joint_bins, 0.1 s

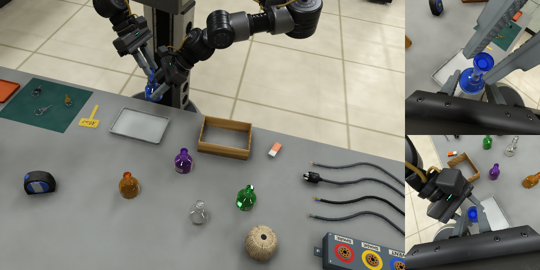R joints 91 -16 -77 74 -68 -4 -89, 459 264 1004, 3 57 -82, 100 -4 0, 21. L joints 91 73 -103 134 -38 -13 -88, 456 267 922, 44 -52 -73, -77 -64 0, 54. Torso joints 691. Camera 1121 701 1613, -62 -23 -75, -43 90 8

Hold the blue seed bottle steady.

127 128 127 128 129 127 128 0 128 128 128 128 128 128 128 102 128
